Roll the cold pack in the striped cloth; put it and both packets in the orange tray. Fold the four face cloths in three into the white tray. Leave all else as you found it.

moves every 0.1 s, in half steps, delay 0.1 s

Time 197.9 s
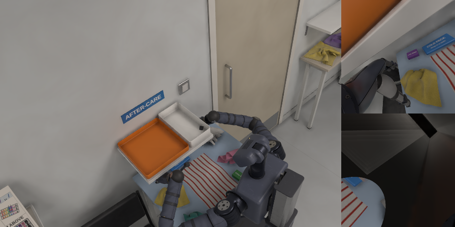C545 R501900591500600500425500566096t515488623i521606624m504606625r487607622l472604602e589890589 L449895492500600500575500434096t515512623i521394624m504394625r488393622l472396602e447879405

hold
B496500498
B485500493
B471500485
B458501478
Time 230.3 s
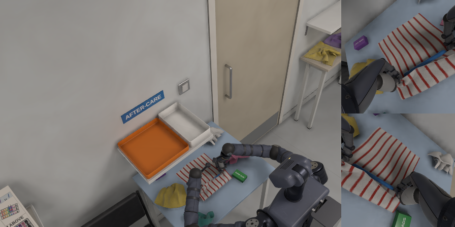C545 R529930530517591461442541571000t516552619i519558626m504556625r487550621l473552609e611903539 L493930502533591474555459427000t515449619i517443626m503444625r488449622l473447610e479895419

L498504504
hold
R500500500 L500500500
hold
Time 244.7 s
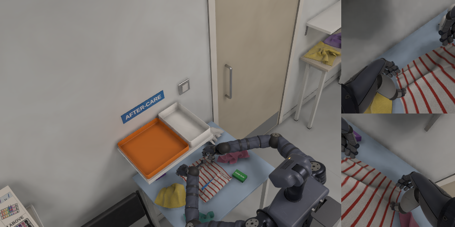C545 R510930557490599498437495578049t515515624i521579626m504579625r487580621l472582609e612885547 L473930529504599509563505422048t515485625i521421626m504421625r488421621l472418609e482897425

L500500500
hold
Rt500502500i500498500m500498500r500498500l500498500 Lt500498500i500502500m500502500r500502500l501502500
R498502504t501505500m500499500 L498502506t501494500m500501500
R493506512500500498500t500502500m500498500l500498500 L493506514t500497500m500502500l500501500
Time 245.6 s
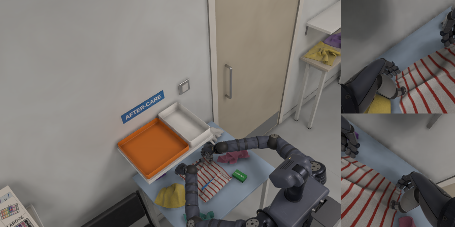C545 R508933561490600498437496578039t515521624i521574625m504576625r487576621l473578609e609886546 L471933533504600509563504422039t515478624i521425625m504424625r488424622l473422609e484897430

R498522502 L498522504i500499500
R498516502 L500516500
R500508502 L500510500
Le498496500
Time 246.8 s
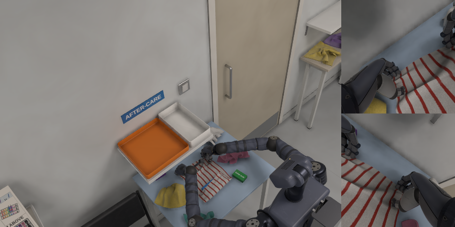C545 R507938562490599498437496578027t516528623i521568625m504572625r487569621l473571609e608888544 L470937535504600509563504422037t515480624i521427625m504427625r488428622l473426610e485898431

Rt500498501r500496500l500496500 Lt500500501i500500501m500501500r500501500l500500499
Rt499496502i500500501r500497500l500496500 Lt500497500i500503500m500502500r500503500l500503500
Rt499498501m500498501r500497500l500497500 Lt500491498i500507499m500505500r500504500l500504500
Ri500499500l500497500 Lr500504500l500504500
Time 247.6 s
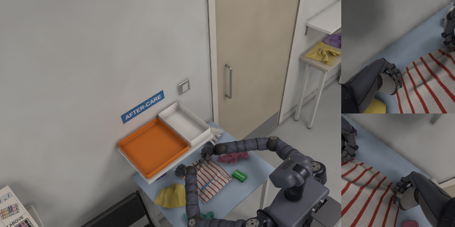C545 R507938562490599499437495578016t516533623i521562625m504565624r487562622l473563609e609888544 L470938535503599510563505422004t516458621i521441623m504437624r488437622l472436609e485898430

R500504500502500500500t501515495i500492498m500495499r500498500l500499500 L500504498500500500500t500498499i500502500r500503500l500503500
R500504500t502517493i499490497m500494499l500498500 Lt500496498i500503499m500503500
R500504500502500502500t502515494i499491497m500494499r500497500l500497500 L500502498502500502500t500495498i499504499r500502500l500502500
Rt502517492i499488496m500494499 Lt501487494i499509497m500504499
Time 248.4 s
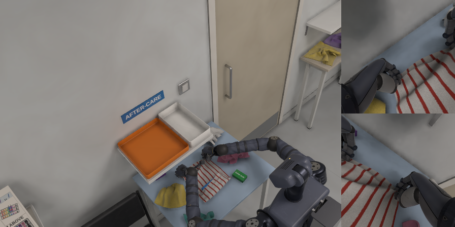C545 R507938562488599501437491577000t516545620i522557624m504557623r487556622l473558609e610889545 L470938534501599512563508422000t516450618i521443624m504444623r488443622l472441609e484899429

R500504500502500502500t503522489i498483493m500494498r500498500l500498500 L500502500502500502500t503484491
Rt503523488i499482493m500493498r500498500l500498500 Lt503483491i498517493m500506498r500502500l500502500
Rl500498500
R502504502t504523487i498481492m501492497r500498500l500498500 Li499518493r500502500l500502500
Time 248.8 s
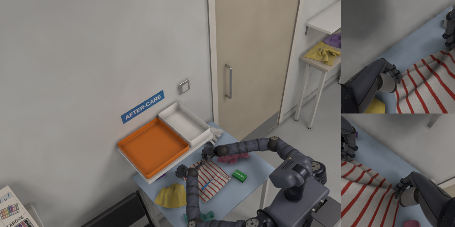C545 R507938562486599503437489577000t516546620i522557625m504556624r487554622l473556609e610889545 L470938535500599514562511423000t516448618i521443624m504446623r488446622l472444609e484900428

Rt503524487i497481492r500498500l500498500 Lt504483490m501506497
Lt504482490i500519492
Lm501506498r500501500
Ri492487494m500491496r500499500l500499500 Lm500505498l500501500
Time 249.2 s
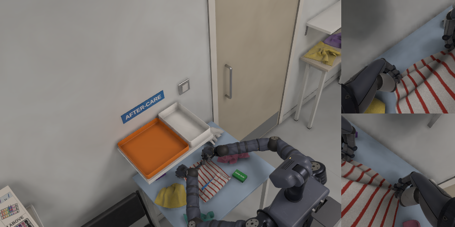C545 R507938562486599503437489577000t516548620i528551624m504556624r487551622l473553609e610889545 L470938535500599514562511423000t515447618i522444625m504448622r488448622l472446609e484900428

R502502502t504523487e500490504 L500500500i495510496m500506498r500501500l500502500
R502496500e500490504 L502492498t499519510i497492505m500498503r500502500l501503500
R504486498i496484492l500499500 L502484496t499517510i497495504m500500503r500504500l501504500
R504476496m502490496 L502474496t500515508i498499502m500501502
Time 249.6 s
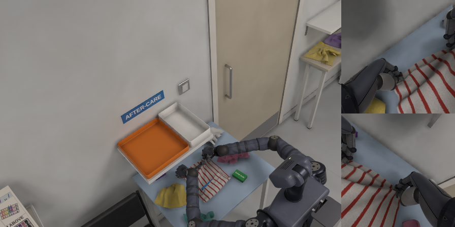C545 R507938562486599503437489577000t513549620i523553625m503556624r487550622l473553609e610888545 L470938534500599513562510423000t515441616i523452623m504450623r488450621l472448609e484900428

R504470496 L504470494t501512507i498503500m500504501l500502500
R502480496i499482492 L504480496t501511506i499505499
R502492498r500499500 Lt501510505
Rm502487495 Lt502502500i498511496m501505497
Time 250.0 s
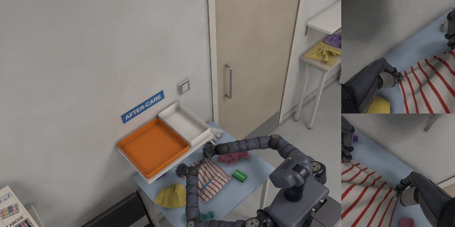C545 R508933561486599503437489577000t511549620i520554625m503558626r487550622l473552609e611886546 L471932533500599514563511423000t514443620i523447626m503451627r488453621l473451609e483898427

Rt508523487 Lt501513504i498502499m501498499r500496500l500497500
Rm501486494 Lt500514503i499501499l500496500
Rt509524487l500499500 Lt500513503i499502499
Ri501481491 Lt500511503i500502500
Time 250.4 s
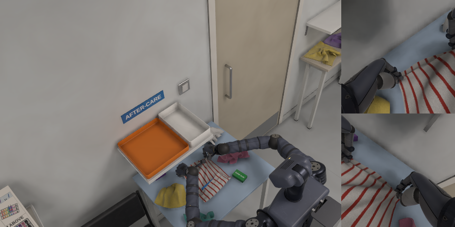C545 R508933561486599502437489577000t510548620i519554625m504560627r487550622l473552609e612886546 L471933533500599514562511423000t514443619i523448626m504451626r488450621l473449609e483898427

Rr500499500 L500500500t499510503i500502500m500499500
Li500501500
Lt498510503i501501500l500499500
L500500500500500498500t498514503i501497501m499495501r500497500l500497500
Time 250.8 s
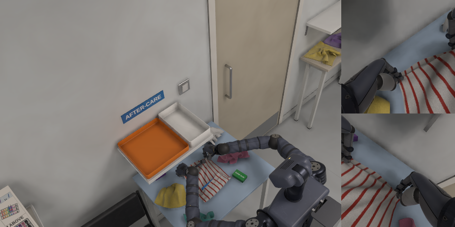C545 R508933561486599502437489577000t510548620i519554625m503560627r487549622l473551609e611886546 L471933533500599514562511423000t514445618i524449626m504452625r488449621l472447609e483898427

L500500502498500498500t497519503i501494501m499491501r500494500l500494500
L502500504498500498500t497525504i502487503m499489502r500489500l500492500
L502500504498500496500t497522504i501488502m498488503r500493500
L500500502t497522504i501485503m500487502r500491500l500493500
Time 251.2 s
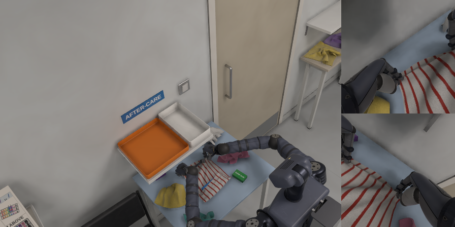C545 R508933561486599502437489577000t510548620i519554625m503560627r487549622l473551609e611886546 L471933534501599513563509423000t514452617i524448626m503448624r488443621l472441609e483898428

L500500502498500498500t500508501i499493501m501493500r500496500l500494500
L502500502498500498500t501508502i499489501m501492500r500495500l500491500
L502500504t502504502i499497498r500496500l500494500
L500500504500500496500t502506502i498494498m500493500r500492500l500492500
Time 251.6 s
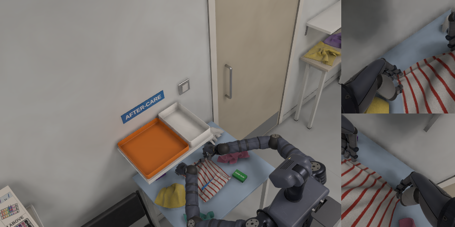C545 R508933561486599502437489577000t510548620i519554625m503560627r487549622l473551609e611886546 L471933534504599512563507422025t512474621i524432629m503435626r488435621l472432609e484897429

Lt501502501i498495499m500497500r500496500l500497500
L500500502498500498500t501505501i499494499m501494500r500494500l500494500
L502502504i499497499r500495500
Lt501505501i499497499m500495500r500495500l500495500
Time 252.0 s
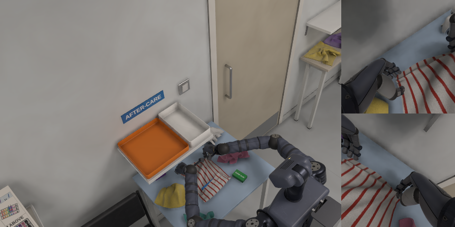C545 R508933561486599502437489577000t510548620i519554625m503560627r487549622l473551609e611886546 L471933535506599511563505422037t513479623i522425627m503428626r488428621l472425609e484897430

L502502502500500498500t501504500i499497499m500496499r500496500l500496500
L500502502t501503500
L500502502t501502500i500498499m500498499r500498500l500498500
L500502502m500499500
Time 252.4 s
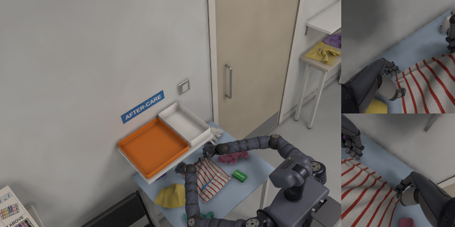C545 R508933561486599502437489577000t510548620i519554625m503560627r487549622l473551609e611886546 L471933536507599511563504422047t515484624i521422626m504422625r488422621l472420610e484897431

L502504502r500499500
L502504502
L500508502
L500516502
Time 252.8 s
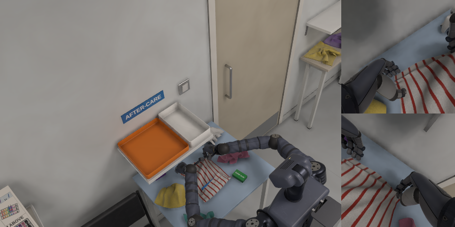C545 R508933561486599502437489577000t510548620i519554625m503560627r487549622l473551609e611886546 L472934536507599511563504422049t515485624i521421625m504421625r488421621l472419610e485898431

L500522502
L500518500
L500510500
hold
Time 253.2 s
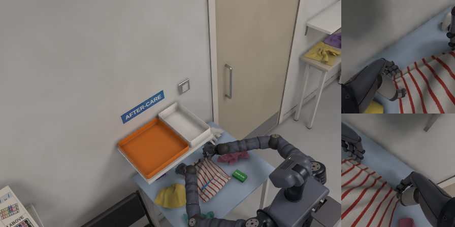C545 R508933561486599502437489577000t510548620i519554625m503560627r487549622l473551609e611886546 L471937537507599511563504422049t515486624i521421625m504421625r488421621l472419610e485899431

Lt500500501
hold
hold
Lt500498500i500501500r500505500l500505500
Lt500494499i500503500m500501500r500506500l500506500
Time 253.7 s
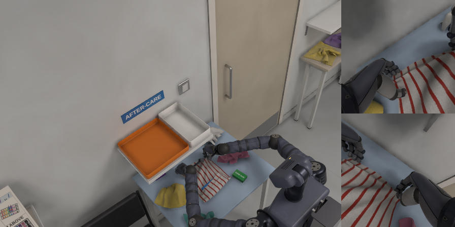C545 R508932561486599503437489577000t510548620i519554625m503560627r487549622l473551609e611886546 L472937537507599511563504422049t515485625i521421625m504421625r488421621l472419610e485899432

Lt501489499i499505500m500503500
Li499505500
L500508500m500503500r500503500l500502500
Lt500494499i500504499m500504499r500504500l500504500
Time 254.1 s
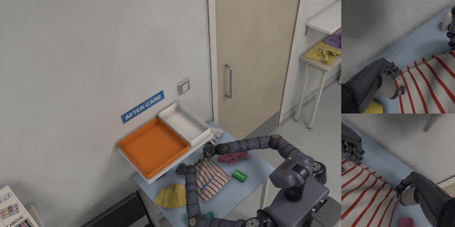C545 R508932561486599502437489577000t510548620i519554625m503560627r487549622l473551609e611886546 L472937536507599511563504422037t516477624i521426625m504424625r488426621l472425610e485899432

Lt500494499i500504499m500504499r500504500l500504500
Lt500494499i500504500m500504500r500503500l500503500
Lr500502500l500502500
Lt500496500i500503500m500502500r500502500l500503500
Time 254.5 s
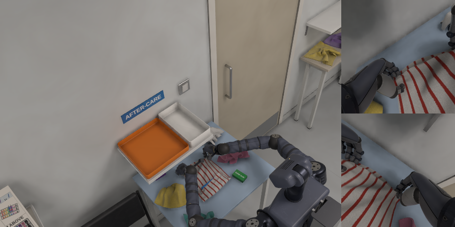C545 R508933561486599502437489577000t510548620i519554625m503560627r487549622l473551609e611886546 L472938537507599511563504422027t516472623i520431625m504428624r488431621l472429610e485899432

Lt500496499i500503499m500503500r500503500l500503500
L502506498502500500500t500496499m500503500l500503500
Li500502500m500503500r500502500
Lt499498500r500502500
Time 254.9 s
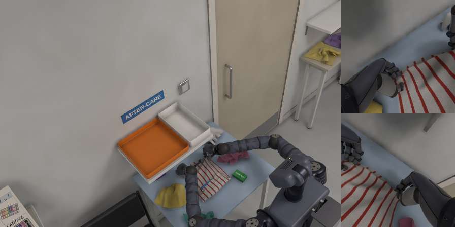C545 R508933561486599502437489577000t510548620i519554625m503560627r487549622l473551609e612886546 L472938537506599512563506422020t516467622i520434624m504431624r488434621l472432610e485899431

L500504498500500500500i500502500m500502500l500501500
L500504498500500502500t500498500m500502500l500502500
Lt500498500i500502500m500503500r500501500
L500504498502498500500r500502500
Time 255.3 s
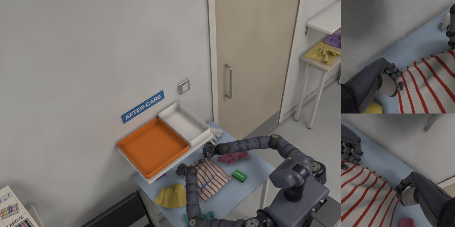C545 R508933561486599502437489577000t510548620i519554625m503560627r487549622l473551609e611886546 L472938537505599513563507422016t516465622i520436624m504433624r488436621l472434610e485900431

Lt500498500i500502500m500502500l500502500
L500504498502500502500m500502500r500502500
Lt500498500i500502500m500502500
L500504500502500502500t500498500m500502500r500502500l501502500
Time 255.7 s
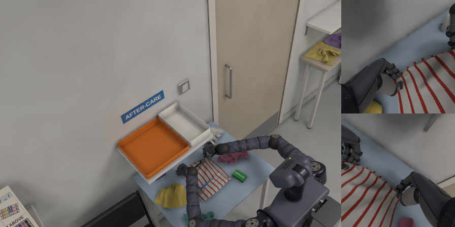C545 R508933561486599502437489577000t510548620i519554625m503560627r487549622l473551609e611886546 L472938536504599514563508423012t516463622i520438624m504435624r488438621l472436610e485900430

L500504500504500502500t500498500i500502500m500502500
Lr500502500l500502500
Lt500498500i500502500m500502500
Lr500502500l500502500
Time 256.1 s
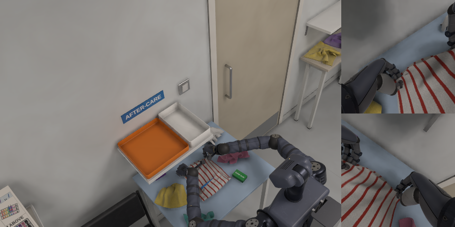C545 R508932561486599502437489577000t510548620i519554625m503560627r487549622l473551609e611886546 L472938537503599516563511423007t516461622i520440624m504438624r488441621l472439610e485901429

Lt500498500i500502500
Lm500502500r500502500l500502500
Lt500498499i500502499
Lt500497499i500502499m500502500
Lr500501500l500501500
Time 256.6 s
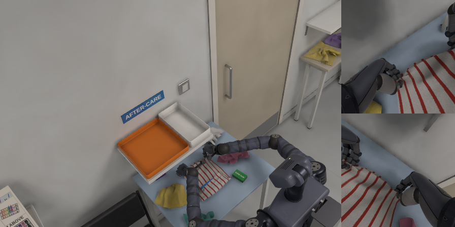C545 R508933561486599502437489577000t510548620i519554625m503560627r487549622l473551609e611886546 L472938537503599516563511423004t516460622i520442624m504440624r488443621l472441610e485901429

hold
hold
L500502498
L500500498
hold
L500498500i500502500
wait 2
L500498500t500499500r500501500l500501500
Lt499502501i500499500
L500498500t499503502m500500501
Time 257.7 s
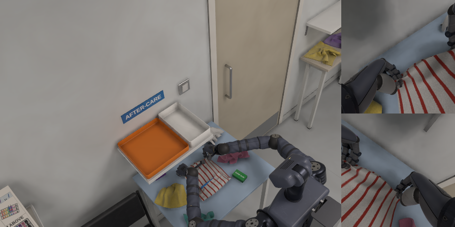C545 R508933561486599502437489577000t510548620i519554625m503560627r487549622l473551609e611886546 L472938536503599516563510423003t516460622i520443624m504441624r488444621l472442610e485901429

hold
Lr500501500
Lt500499500i500501501m500501500l500501500
Lr500501500
R500498498 L502496498i500502500m500501500r500501500l500502500
R502496498 L502490498t500498500m500502500r500502500
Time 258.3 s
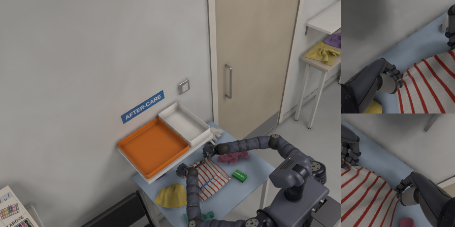C545 R508933561486599502437489577000t510548620i519554625m503560627r487549622l473551609e611886546 L472937536503599516563510423005t515462624i520442625m504442625r488445621l472443610e485901429

R504492496500500502500 L502482496
R504490496 L504478494502500502500i500501500l500501500
R504490496 L504476492t500498500i500502500m500501500r500501500l500502500
R504490496500500502500 L504478492t500498499r500501500
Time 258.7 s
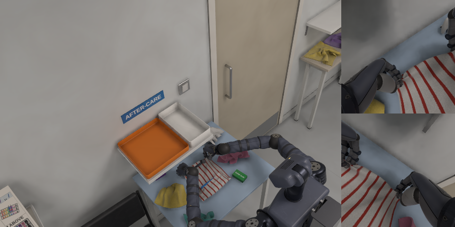C545 R508931560485599502437489577000t510548620i519554625m503560627r487549622l473551609e612886547 L472934536503599516563511423002t515460624i520443625m504443625r488447621l472445610e484900428

R504492496 L502480494r500502500
R502494496 L502482496t500498499i500502499m500502499
L502488496
Lm500501500
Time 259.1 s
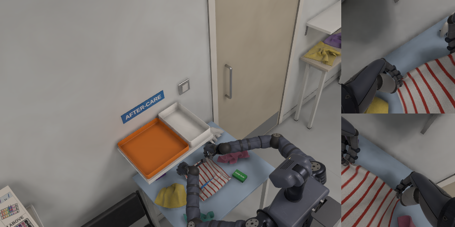C545 R509930560484599502437488577000t510548620i519554625m503560627r487549622l473551609e613886547 L473930534502599517563512423000t515460623i521444625m504444625r488449621l472447610e483899427

hold
Ll500501500
hold
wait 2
R504490496502502502500 L502492496502502502500
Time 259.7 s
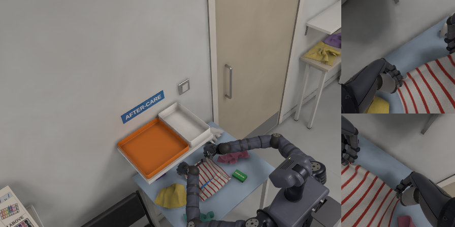C545 R509929560484599502437488577000t510548620i519554625m503560627r487549622l473551609e613885547 L473929534502599517563512423000t515460623i521445625m504445625r488449621l472448610e483898427

R506480492502504502500 L506482492502504502500
R511466485502506502500 L509466485502506502500
R515456477502508504500 L513454477502508502500e483480479
R518450471502506504500 L518450471504506502500e482478473
